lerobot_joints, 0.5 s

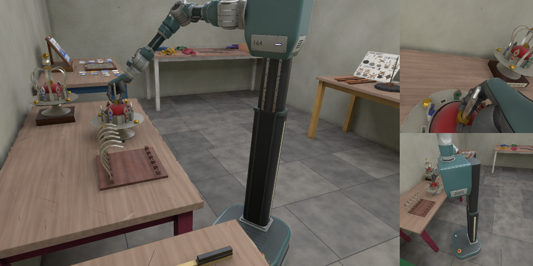R joints 82 112 -130 87 13 -3 121, 257 -667 916, 34 17 -93, 49 -87 2, 15, tips 13 28 124, 24 57 125, 6 58 125, -10 43 56, -22 42 51. Torso joints 818. Base. Camera 1093 365 1308, -77 -49 -40, -55 84 3
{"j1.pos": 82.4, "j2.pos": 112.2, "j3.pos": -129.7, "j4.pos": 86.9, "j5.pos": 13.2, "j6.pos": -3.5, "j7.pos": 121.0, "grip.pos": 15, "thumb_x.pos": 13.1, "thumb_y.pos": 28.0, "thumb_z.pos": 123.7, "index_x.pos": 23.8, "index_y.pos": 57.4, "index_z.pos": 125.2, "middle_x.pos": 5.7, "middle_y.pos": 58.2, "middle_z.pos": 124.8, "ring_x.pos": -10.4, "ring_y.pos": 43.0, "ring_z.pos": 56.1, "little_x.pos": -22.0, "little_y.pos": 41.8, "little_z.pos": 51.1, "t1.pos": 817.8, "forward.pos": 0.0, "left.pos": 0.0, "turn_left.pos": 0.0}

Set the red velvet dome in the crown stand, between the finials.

{"j1.pos": 82.0, "j2.pos": 111.7, "j3.pos": -129.7, "j4.pos": 86.6, "j5.pos": 13.7, "j6.pos": -3.1, "j7.pos": 121.2, "grip.pos": 20, "thumb_x.pos": 13.0, "thumb_y.pos": 26.4, "thumb_z.pos": 123.6, "index_x.pos": 23.9, "index_y.pos": 60.2, "index_z.pos": 125.1, "middle_x.pos": 5.7, "middle_y.pos": 61.1, "middle_z.pos": 124.5, "ring_x.pos": -10.8, "ring_y.pos": 42.6, "ring_z.pos": 55.6, "little_x.pos": -21.5, "little_y.pos": 41.3, "little_z.pos": 51.7, "t1.pos": 817.3, "forward.pos": 0.1, "left.pos": 0.0, "turn_left.pos": 0.0}
